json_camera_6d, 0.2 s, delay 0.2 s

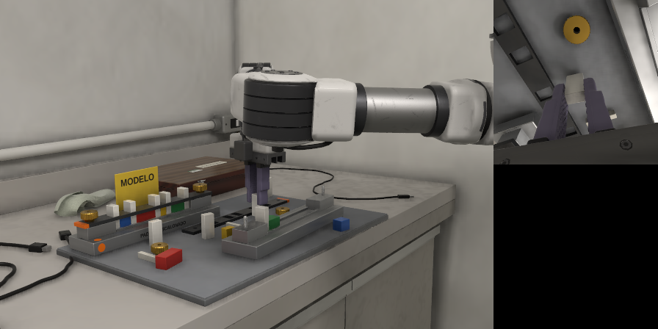R 20 63 1117, 1 98 18, 65 13 -75, 19. Camera 317, -2 -98 -18
{"arm": {"position": [0.020, 0.063, 1.117], "rotation": [0.760, -0.126, 0.637, 0.650, 0.133, -0.749], "gripper": 0.019}}

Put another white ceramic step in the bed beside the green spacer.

{"arm": {"position": [0.037, 0.038, 1.048], "rotation": [0.674, -0.140, 0.725, 0.738, 0.115, -0.665], "gripper": 0.010}}
